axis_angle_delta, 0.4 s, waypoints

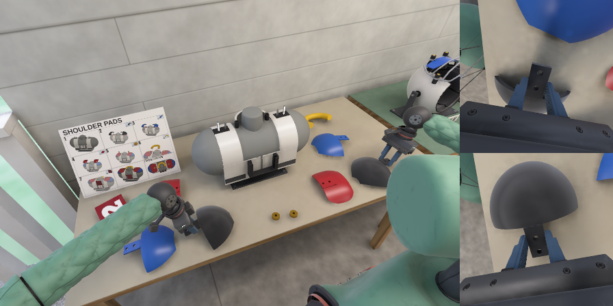R 546 -513 51, -4 30 -95, 99 11 0, 31. L 534 332 52, 2 -29 -96, 100 9 -1, 31. Base. Camera 26 316 827, 71 -20 -67, -32 -95 -6

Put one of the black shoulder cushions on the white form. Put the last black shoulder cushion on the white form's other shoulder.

right position: 0.1 0.2 1.0; rotation: -0.38 -0.81 -0.45 0.1; gripper: 2.2
left position: 0.1 0.0 0.9; gripper: 2.2
base: 0.0 0.0 0.0
